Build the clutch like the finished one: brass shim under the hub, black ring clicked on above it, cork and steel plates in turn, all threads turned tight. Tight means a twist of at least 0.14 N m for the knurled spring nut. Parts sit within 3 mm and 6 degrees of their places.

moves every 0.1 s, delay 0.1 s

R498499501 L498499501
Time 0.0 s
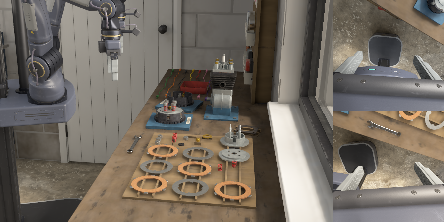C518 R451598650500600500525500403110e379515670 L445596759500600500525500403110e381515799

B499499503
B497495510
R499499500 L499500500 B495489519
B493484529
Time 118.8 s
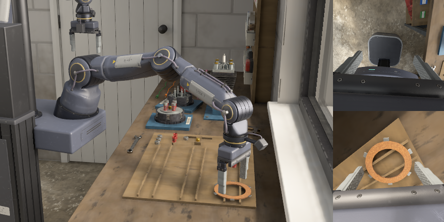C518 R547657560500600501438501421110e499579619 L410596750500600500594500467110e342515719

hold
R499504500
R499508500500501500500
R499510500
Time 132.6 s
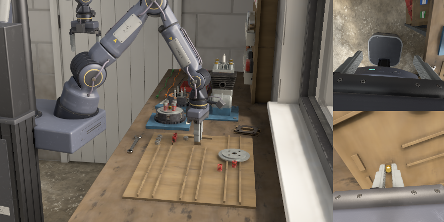C518 R527660655500600500460500408013e487536672 L410596750500600500594500467110e342515719

R498481501
R496470511
R492465523
R489468536
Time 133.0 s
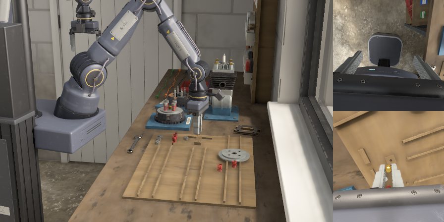C518 R527651659501600500460501408013e482532672 L410596750500600500594500467110e342515719

R486476544e474484513
R485482548500501500500e478489515
R485486551500501500500e480492514
R484489552
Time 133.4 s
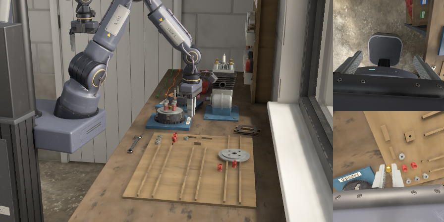C518 R521642678501600500460500408013e470524676 L410596750500600500594500467110e342515719

R483491552
R484492551
R484493553
R484494553
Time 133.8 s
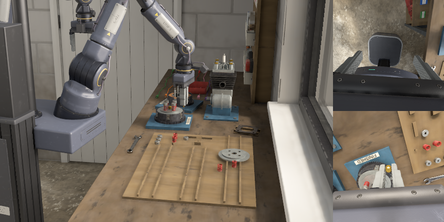C518 R514638700501600500460500409013e463522683 L410596750500600500594500467110e342515719

R483495553500501500500
R483496553
R484496552
R485496553
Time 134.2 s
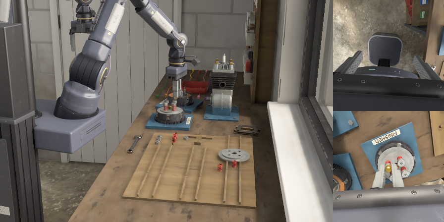C518 R508636723500600499459500409013e458524694 L410596750500600500594500467110e342515719

R488496552
R491497554
R496497555501500500500
R506497552501501500500
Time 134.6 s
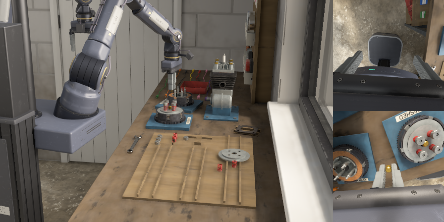C518 R503635746500600499459499409013e454529706 L410596750500600500594500467110e342515719

R514497551
R519499550
R519502546
R514506536
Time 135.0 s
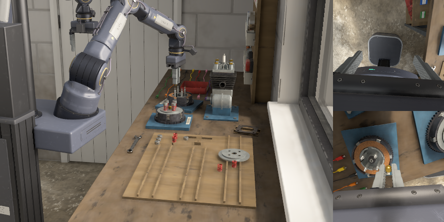C518 R510635768500600499458499409013e456541718 L410596750500600500594500467110e342515718

R509508524
R505505512
hold
hold
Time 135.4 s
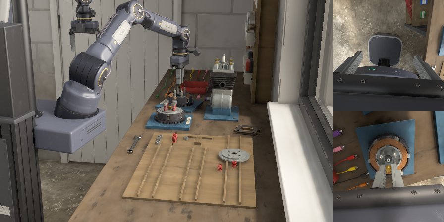C518 R513638777500600500458500409013e461552725 L410596750500600500594500467110e342515718

hold
hold
R499500499
R499501499
R499503499
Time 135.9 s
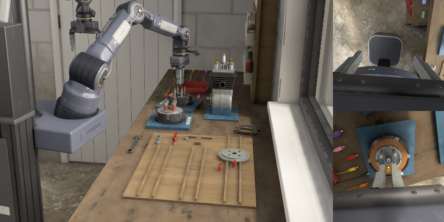C518 R513638777500600500458500409013e461552725 L410596750500600500594500467110e342515718

R500505499
R500505499
R499504499
R499504499
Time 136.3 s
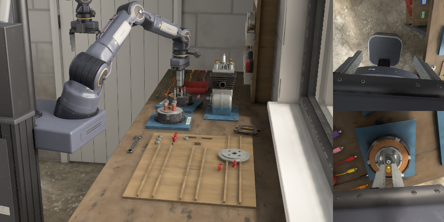C518 R514640777500600500458500409013e461553725 L410596750500600500594500467110e342515718

R499505499
R499505499
R499505500
R499505500
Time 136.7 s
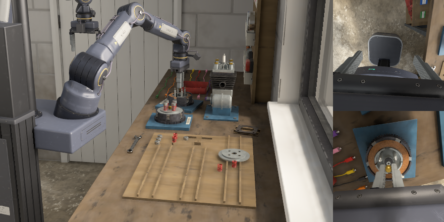C518 R513643777500600500458500409013e462554725 L410596750500600500594500467110e342515718

R499505499
R499505499
R499504499
R499505499
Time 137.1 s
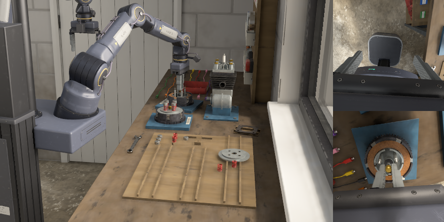C518 R513645777500600500458500409013e462555726 L410596750500600500594500467110e342515718

R499505499
R499504499
R499504499
R499504500
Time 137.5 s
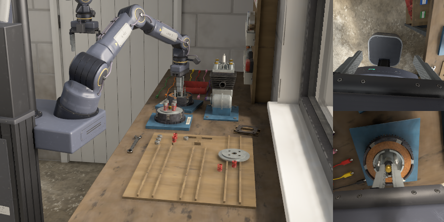C518 R513648777500600500458500409013e462556727 L410596750500600500594500467110e342515718

R499503500
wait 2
R499500499500500500510
R499500499500500500507
hold
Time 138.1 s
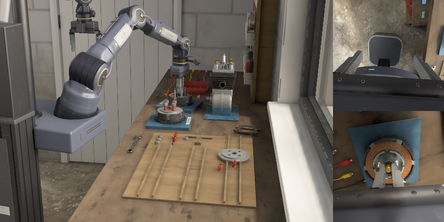C518 R513649777500600500458500409013e462557727 L410596750500600500594500467110e342515718

hold
hold
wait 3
R499493500
R499486500
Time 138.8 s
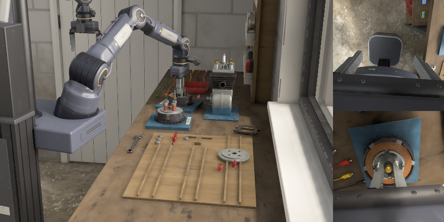C518 R513649777500600500458500409020e462557727 L410596750500600500594500467110e342515718

R499479499
R498476495500499500540
R494478478500498500540
R489484460500498500540e487464480
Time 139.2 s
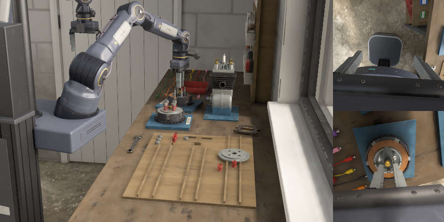C518 R513641775500600500459500409020e461553725 L410596750500600500594500467110e342515718

R486491450500498500540e487463476
R485496447500497500540e490467474
R486500445500497500540
R488501446499497500540
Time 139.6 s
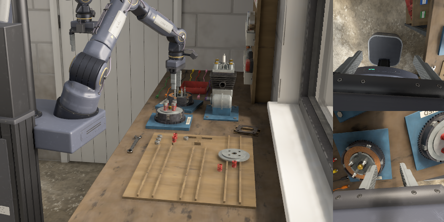C518 R508638754500600501462501407055e457537715 L410596750500600500594500467110e342515718

R494501446499496500538
R503502445500496500500
R511502445500497500500
R515502448499497500500
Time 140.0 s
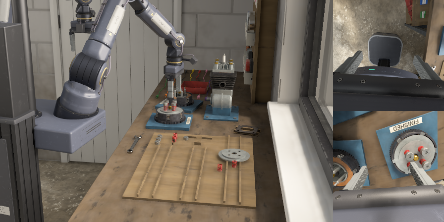C518 R507639731500600501467501406097e457528701 L410596750500600500594500467110e342515719

R519502447499496500500
R521502449500496500500
R522502449500496500500
R523501450499496500500
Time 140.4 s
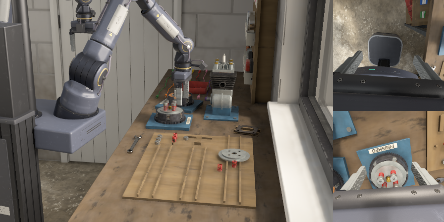C518 R516640710500600501472501404098e463525691 L410596750500600500594500467110e342515719

R522501451499496500500
R523502449500496500500
R523502449500497500500
R523502451500497500500
